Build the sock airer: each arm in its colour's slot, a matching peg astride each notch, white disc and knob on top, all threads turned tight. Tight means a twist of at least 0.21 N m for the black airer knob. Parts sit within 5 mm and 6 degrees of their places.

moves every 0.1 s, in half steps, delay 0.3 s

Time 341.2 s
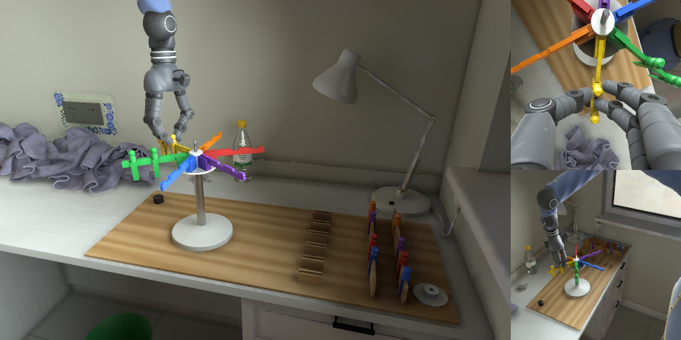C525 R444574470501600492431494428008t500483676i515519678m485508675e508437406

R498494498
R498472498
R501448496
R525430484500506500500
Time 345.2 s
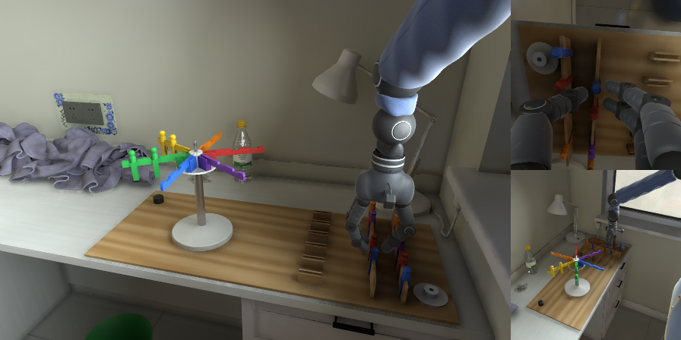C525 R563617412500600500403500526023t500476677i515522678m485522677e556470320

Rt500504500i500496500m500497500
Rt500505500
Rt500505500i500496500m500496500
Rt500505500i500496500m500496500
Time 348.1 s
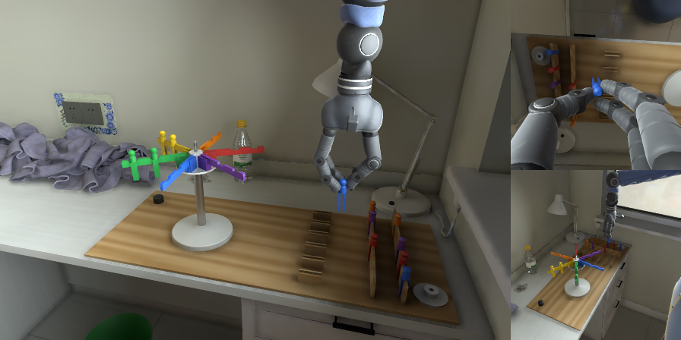C525 R541577416499600501404499527002t500488676i515516678m485508675e556464311

R395434517499502504500
R391440518e491470551
R389444519498502502500e488468558
R387454519499502504500e487474560
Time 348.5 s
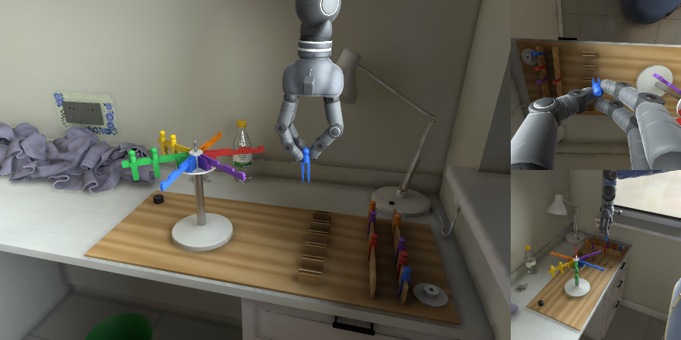C525 R522562419498600501404498529002t500488676i515516678m485508675e555458316

R386464520499502504500e485474563
R383474518499502504500e479458570
R383482518e470430575
R384492520498502502500e467434579
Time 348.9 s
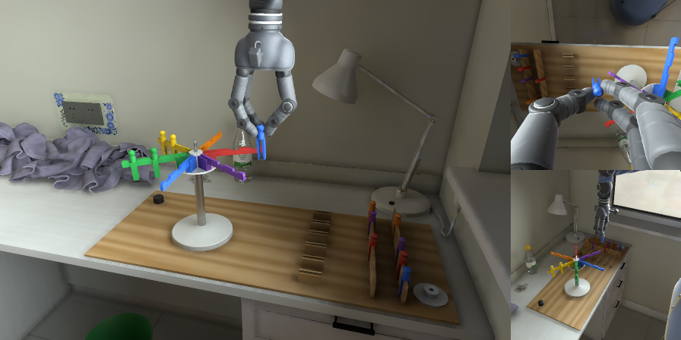C525 R499552423497600501405497530002t500488676i515516678m485508675e553452328

R384504520e469468583
R389518517501502504500e469492581
R403530516501502504500
R432536509
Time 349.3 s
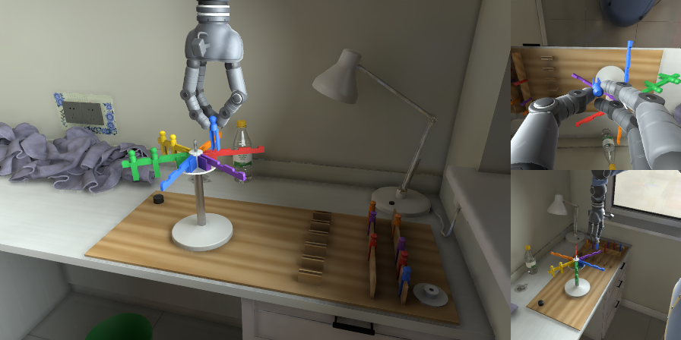C525 R475550427496600500405496531002t500488676i515516678m485508675e547439345

R462536504
R485524499
R493508497
hold
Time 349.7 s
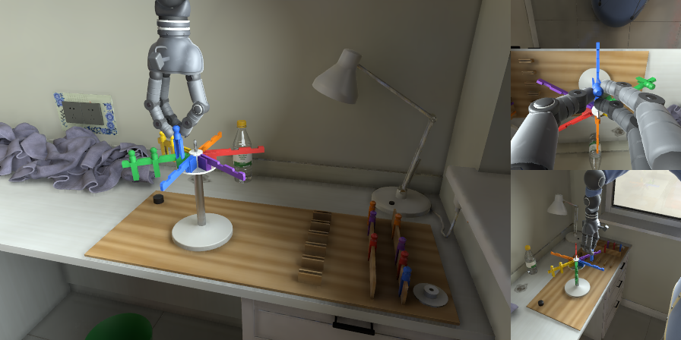C525 R458557430495600500405496532002t500488676i515516678m485508675e540438362

Rt500506497i500488495
hold
R497502497
R499506494500500502500
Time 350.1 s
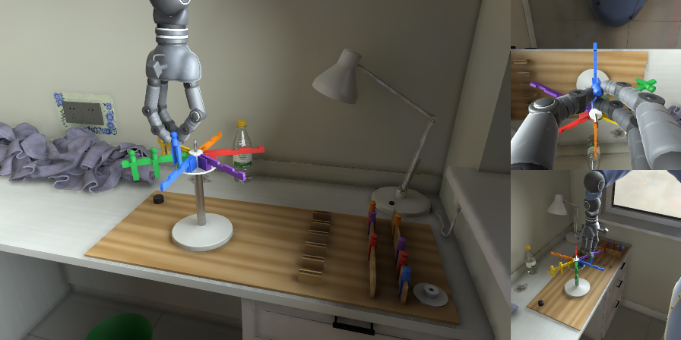C525 R457559430494600500405495532002t500488676i515516678m485508675e540440364

R499510496
R498514498
R496522499500498500500
R496528499500496500500e499514506
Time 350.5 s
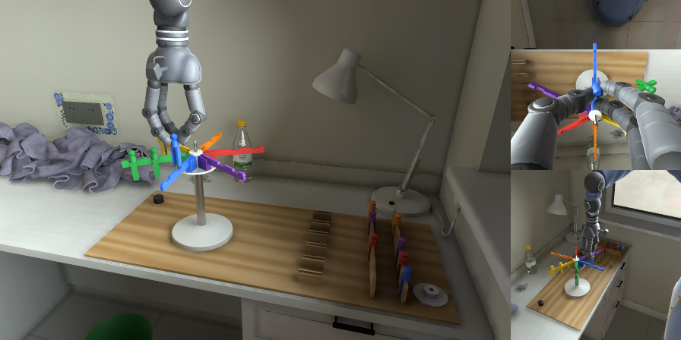C525 R457560430494600500405494532002t500488676i515516678m485508675e540441363

R498534500500494498500
R498536500500494498500
R498532498500494500500
R497524497502494500500
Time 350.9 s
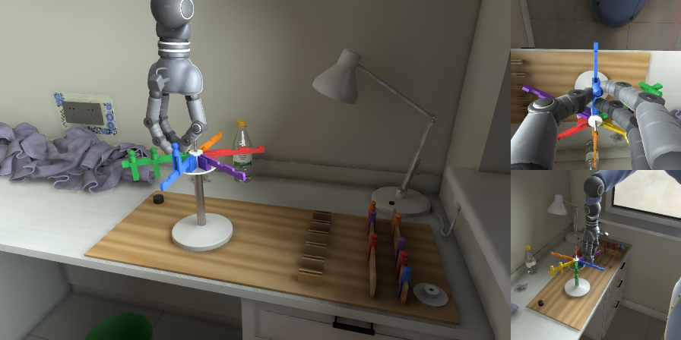C525 R457566430493600500405494530002t500487676i515516678m485508675e540444364

R498514498502494500500
R496510499
R496504499500498500500
R496500499500498500500
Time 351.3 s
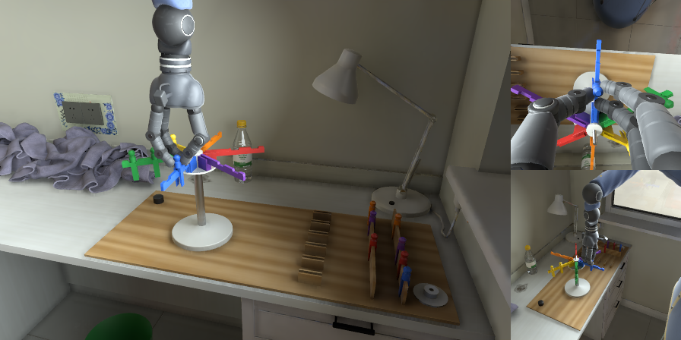C525 R457572430494600500404494526002t500488676i515516678m485508675e540447367

hold
hold
Rt500505498i500490496
Rt500502499i500496499
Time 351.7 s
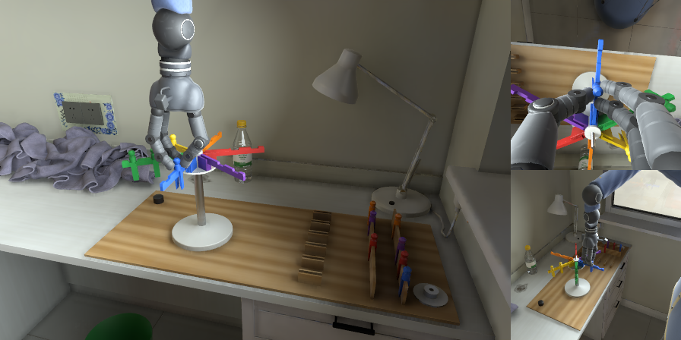C525 R457574430494600499403494524002t500487676i515516678m485508675e540448367

Rt500499500i500501500m500501500
Rt500498500i500502500m500502500
Rt500497500i500503500m500504500
Rt500496500i500504500m500505501
Rt500492500i500506499m500509501
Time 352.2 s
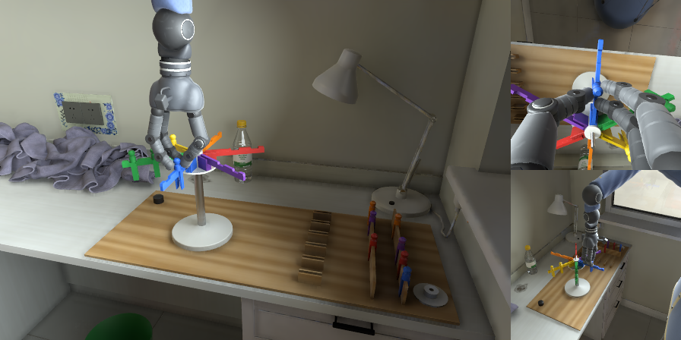C525 R457574430494600500403494524005t500486676i515517678m485509675e540448367

Ri500503500m500509502
Rm500507502
Rm500504501
R498494498t500499501m500503501
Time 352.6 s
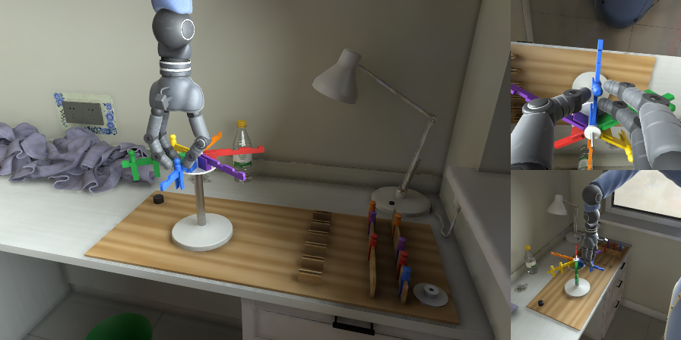C525 R457574430494600500403494524017t500479676i515522678m485516676e540448367

R498476498
R502456498e504478483
R523440491e517472455
R549436481e525476431
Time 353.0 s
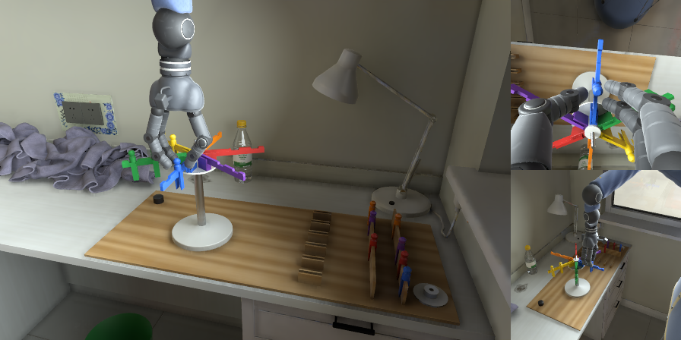C525 R457573430494600500403494524023t500476677i515522678m485522678e540448367

R580452472e537494408
R599476467500500498500e539510401
R609500465e537524401
R609512467e530528407
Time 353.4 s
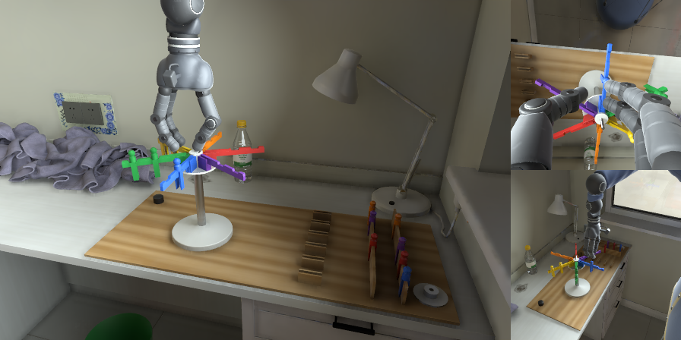C525 R465561428494600500403494524024t500476677i515522678m485522678e543443359

R606524468499502496500
R603530466
R603536466
R603540466499500496500e516534427
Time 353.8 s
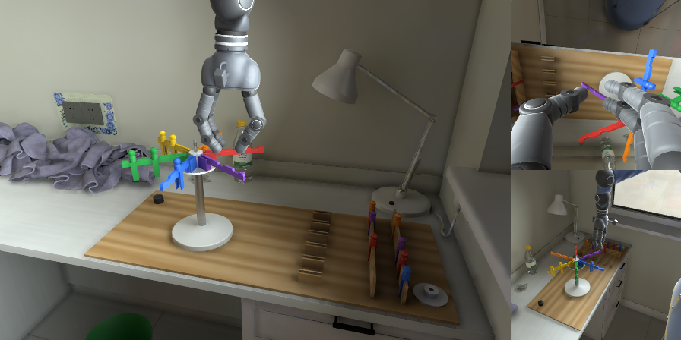C525 R488562421494600500403494524024t500476677i515522678m485522678e550446338

R601542467e511528438
R599542467501502496500e509530439
R599546467501502494500e508532443
R597548468e504530454
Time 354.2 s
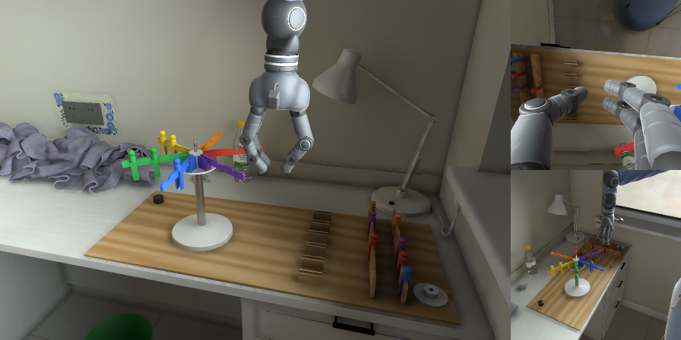C525 R511570414495600500403495525024t500476677i515522678m485522678e554454321

R598548470501500496500e504528454
R598546470e501524461
R599548467501500496500
R597550468
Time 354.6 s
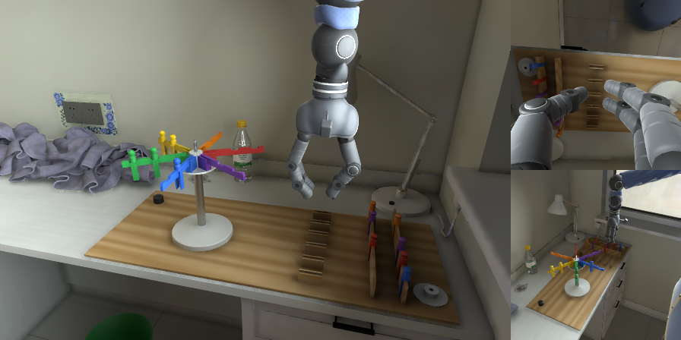C525 R532581408497600500403497525024t500476677i515522678m485522678e556460309

R595550468
R594554471501502496500
R584558473e500510502
R573558477
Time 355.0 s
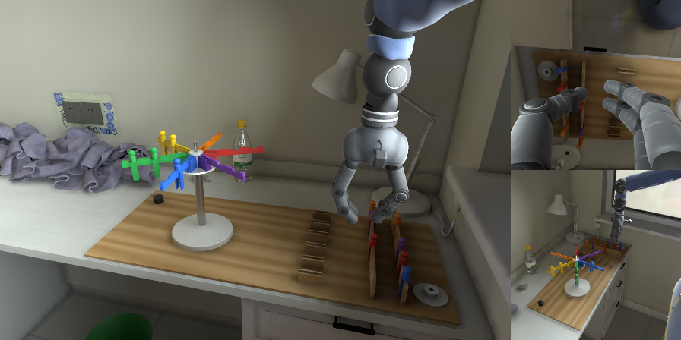C525 R554592401498600500403498525024t500476677i515522678m485522678e556465301

R550552485
R524542490e500520516
R507522496e498516511
hold
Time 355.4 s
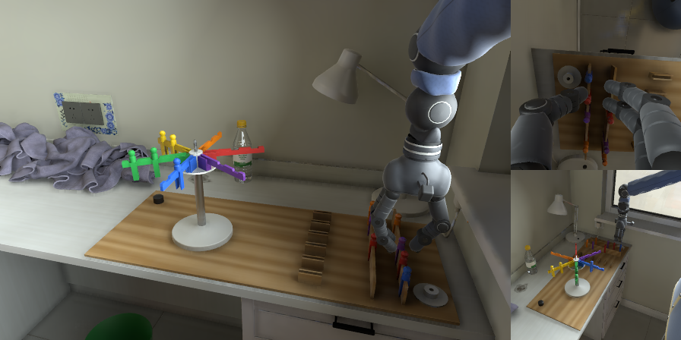C525 R572607396499600500403499526024t500476677i515522678m485522678e556468301

hold
hold
hold
hold
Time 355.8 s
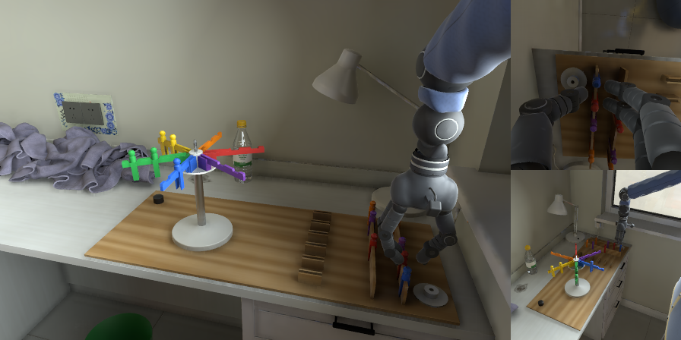C525 R574610396499600500403499526024t500476677i515522678m485522678e556470301

R498514498
R497532497e500520518
R497540497e500530516
R498534498e499528513
R496518499
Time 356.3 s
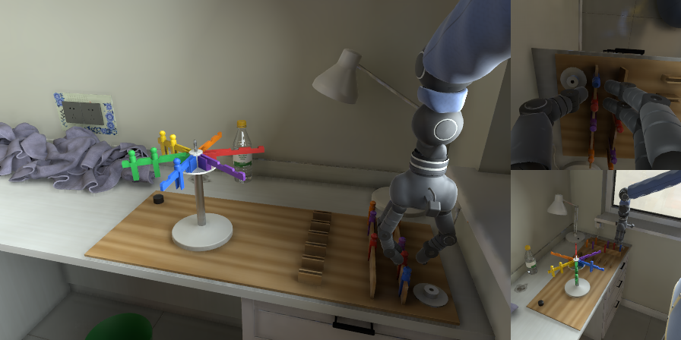C525 R574611396499600500403499526024t500476677i515522678m485522678e556470302

hold
hold
Rt500505500i500495500m500496500
Rt500506500i500494500m500495500
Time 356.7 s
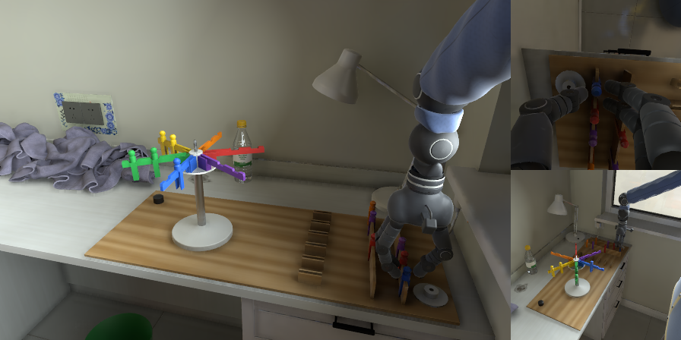C525 R574619395499600500403499526024t500476677i515522678m485522678e556474304

Rt500506500i500494500m500495500
Rt500506500i500494500m500495500
Rm500495500
Rt500502499i500498499m500499500
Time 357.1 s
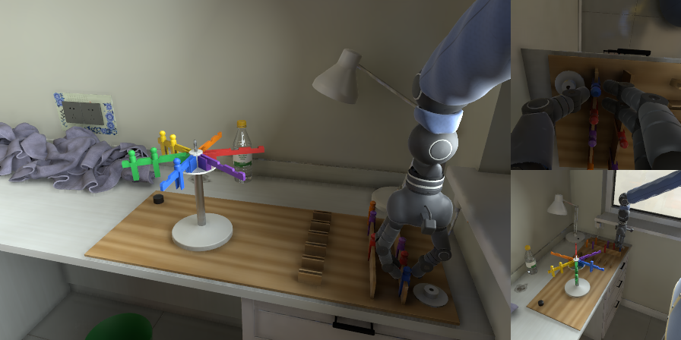C525 R573619395499600501403499526015t500481677i515518678m485519678e556474303

Rt500506497i500495497m500498498
Rt500509496i500492497m500495498
Rt500510496i500492497m500494498
Rt500510496i500491497
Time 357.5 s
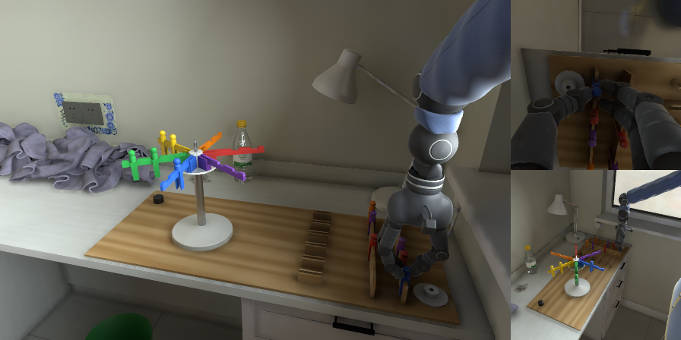C525 R573619395499600501403499526008t500484677i515515679m485515678e556474303

Rm500497499
Ri500490497
Rt500510496
R498492498
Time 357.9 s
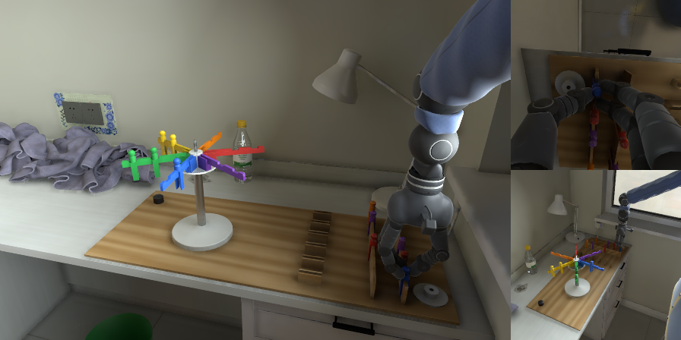C525 R574619395499600501403499526003t500486676i515515678m485509676e556474303

R498474498
R496448501
R492418500
R485400499
R470392503t500508497i500489496
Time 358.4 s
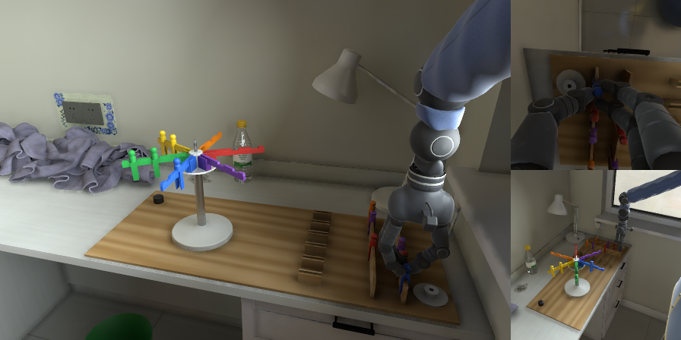C525 R574616396499600501403499526002t500487676i515515679m485508675e556474302

R453392509
R437398512498502500500t500507497i500490496
R427400514498502502500t500506497i500491496m500501500
R421406514t500506498
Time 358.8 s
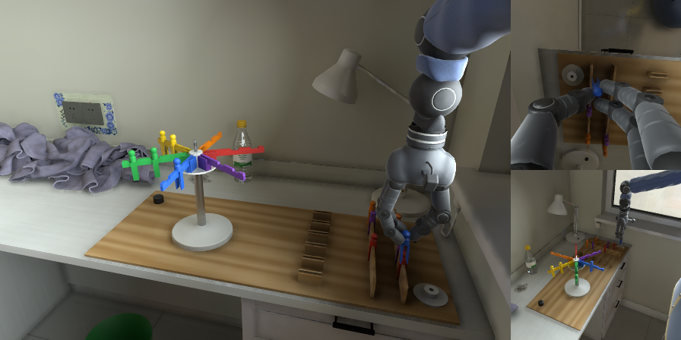C525 R569595396500600501403499526002t500487676i515515679m485508675e556471295

R419414514497502503500i500490496e499482515
R431434512t500507497i500488496m500499500e502482518
R447456510t500508497e502486516
R454468506e501488514
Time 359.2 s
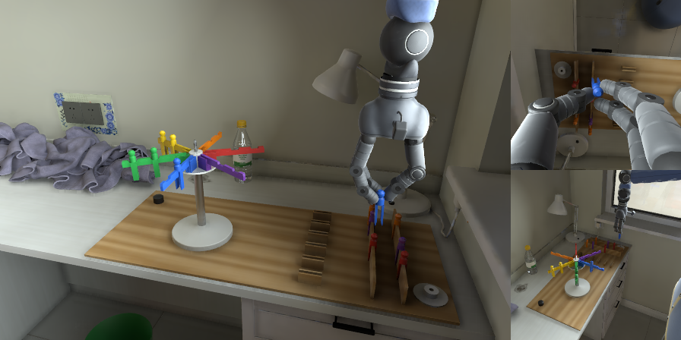C525 R555575399499600502404499527002t500487676i515515678m485509675e556469292

R456468506498502502500e499482515
R445462510t500506497i500490496m500501500e500474518
R423456515500500502500t500505498m500501501e499466525
R404452518501500504500t500504498i500491497m500502501e499464531
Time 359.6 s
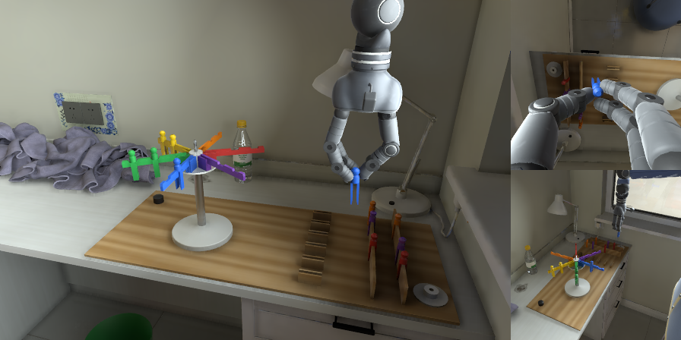C525 R543565401499600500404499528002t500487676i515515679m485508675e556465295

R393454518499502504500t500505498i500490496e499464539
R387460519e497470552
R384470520498502502500e498470554
R380480521501502504500t500506498i500490496m500499500e493468561
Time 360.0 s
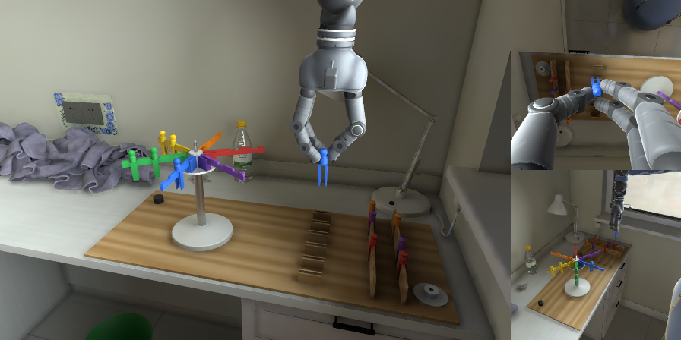C525 R527557404498600501404497529003t500487676i515515679m485509676e556459300

R380486523501502504500i500489496e491462568
R380492521e487462577
R378498521499502504500i500491497e484470584
R378502521t500505498m500501500e482474586
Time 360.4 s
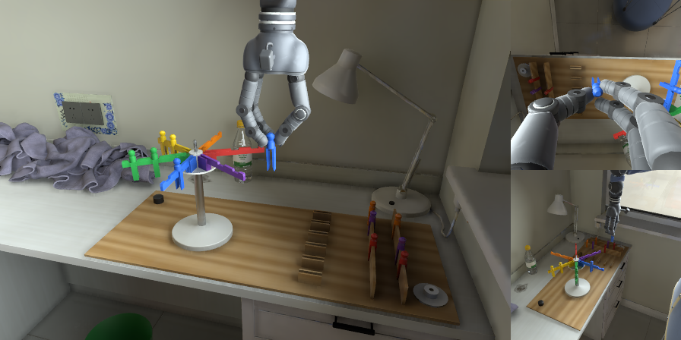C525 R503552409497600501405497530003t500487676i515515678m485509676e555451312

R380504523501502504500t500504498i500492497m500502500e477476589
R382508521e474482592
R387514519i500491497e470488593
R401520516t500506498i500490496m500499500e472498584
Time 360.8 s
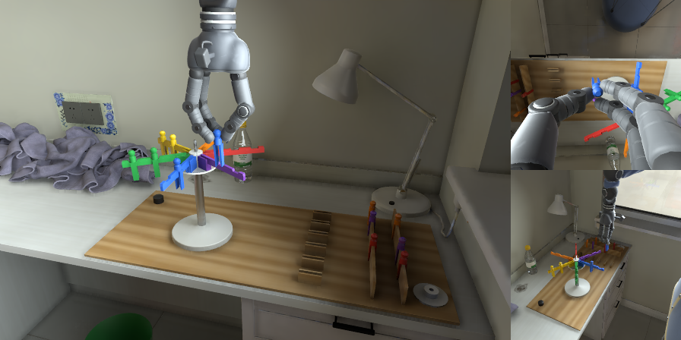C525 R476553414496600500405496532003t500487676i515515679m485509676e549440337

R431526512501500504500t500509497i500488495m500497499e482510555
R460526505
R484516502t500508497i500489496
Rt500506497m500500501
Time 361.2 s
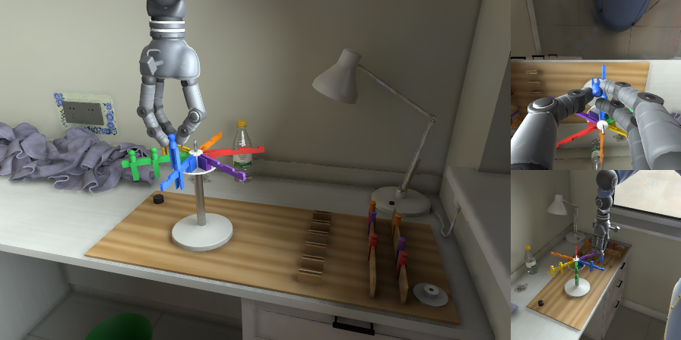C525 R457556417495600500405496532003t500487676i515515678m485510676e544438354

Rt500505498i500490496m500501500
Rt500504499i500491497m500502501
Rt500504499
Ri500492497m500502501
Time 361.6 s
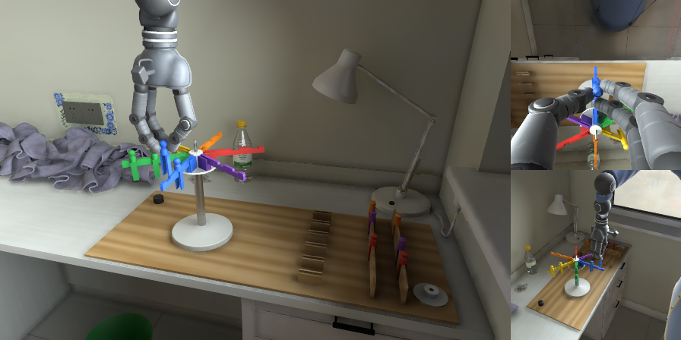C525 R454559418494600500405494532002t500487676i515515679m485508676e542439358

R495500497t500503498
R497504495502500500500t500502499i500493498m500502501
R497510495i500494498
R497514497t500504499i500492497
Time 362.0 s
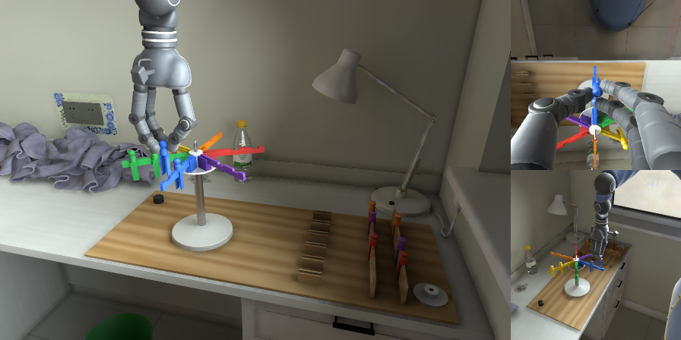C525 R454560418494600500405494532004t500486677i515515679m485510677e542439358

R496520501t500505498m500500499
R496524501500498500500
R496532499500494500500i500493497
R498536498502494500500t500505498i500491497m500499500e499522506
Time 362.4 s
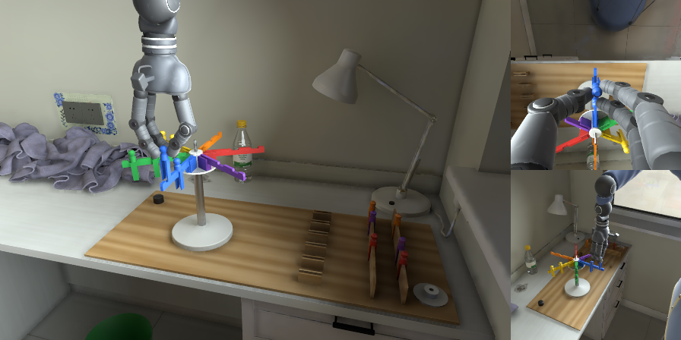C525 R454562418494600501405494532005t500486677i515515679m485511677e542441359

R498534498502494500500t500507497i500489495m500498499
R498526498500494500500t500508497m500497499
R498518498500494500500
R498510498502494500500t500509497i500488496
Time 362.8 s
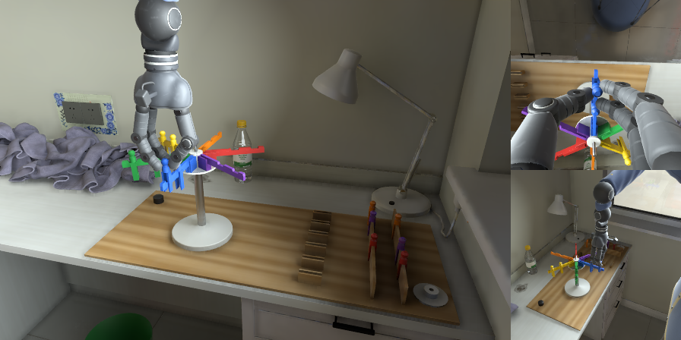C525 R454571418494600501404494528004t500486676i515515678m485510676e542445362

R496504499t500508497m500499500
Ri500489496
Rt500506498i500490496m500501501
R498498498t500504498i500491496
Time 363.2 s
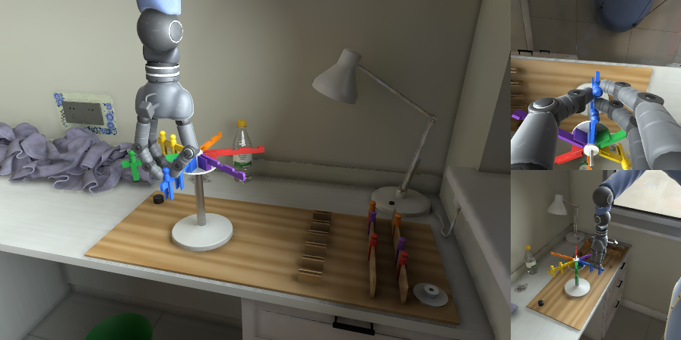C525 R454574418494600501403494524002t500487676i515515679m485508675e542447362

Rt500503499m500502501
Rt500503499i500492497m500503501
Rt500502499i500495498m500502500
Rt500501500i500499500m500499500
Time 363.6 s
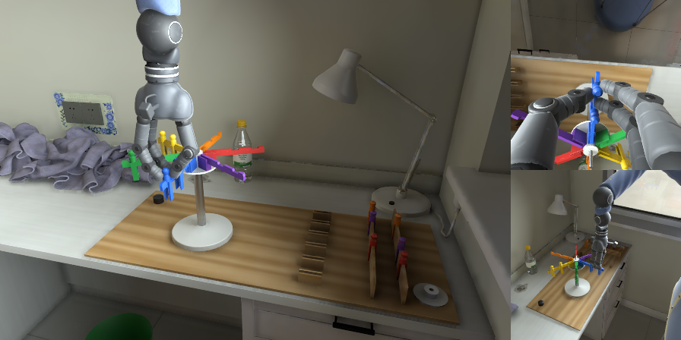C525 R454574418494600501403494524003t500486677i515515678m485509676e542447362

Rt500499500i500501500m500499500
Rt500498500i500502500m500501500
Rt500497500i500503500m500503500
Rt500494500i500505500m500506500
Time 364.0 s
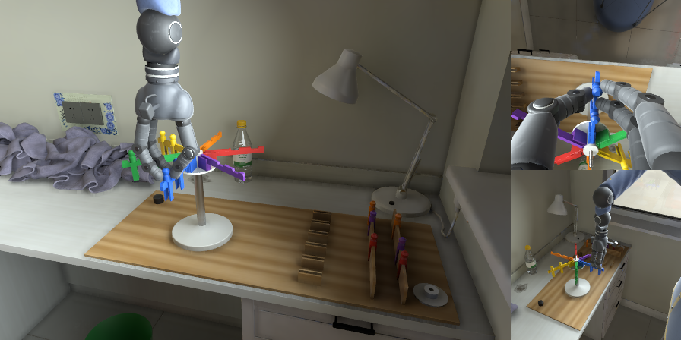C525 R454574418494600501403494524005t500485677i515516679m485510677e542447362

Rt500492500i500506500m500510501
Rm500509501
Ri500502499
Rm500503501
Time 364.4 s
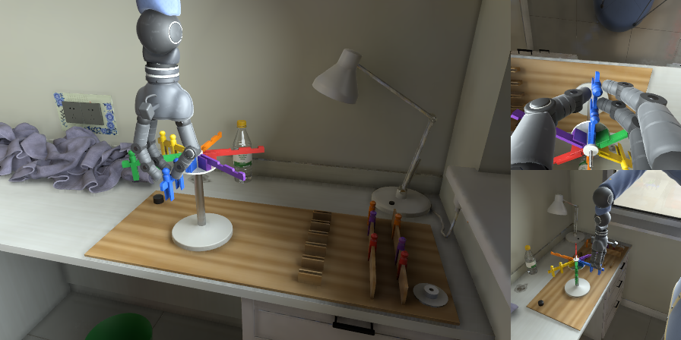C525 R454574418494600501403494524014t500480677i515520679m485514677e542447362

R498490498
R498468498
R507446503m500501500
R536436512e511472457
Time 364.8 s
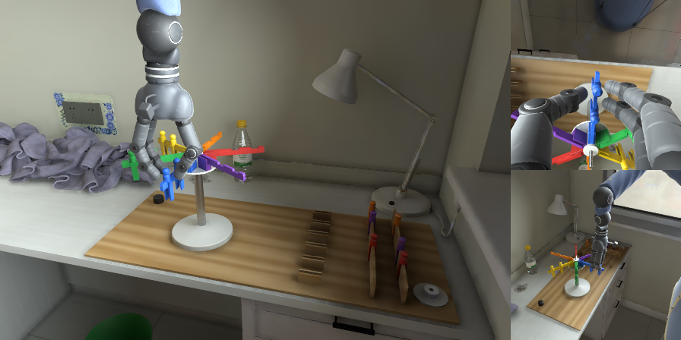C525 R454574418494600501403494524024t500476677i515523678m485521678e542447362

R567442524498500498500e516474445
R593464532e523492437
R607486537500500498500e520506444
R611504538
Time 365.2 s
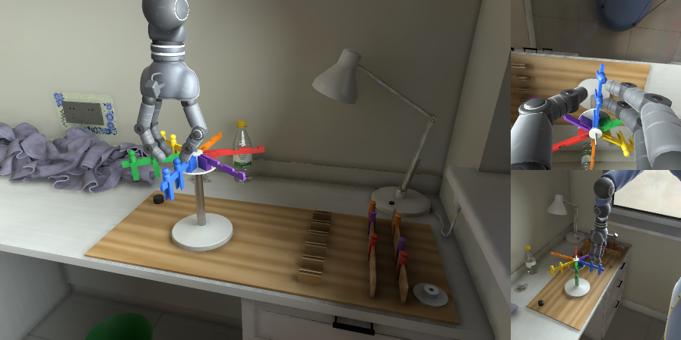C525 R459563420494600502403494524024t500476677i515523678m485522678e543443357

R612516540
R609526539499500496500
R607532537e506520490
R607536537501502496500e505514493
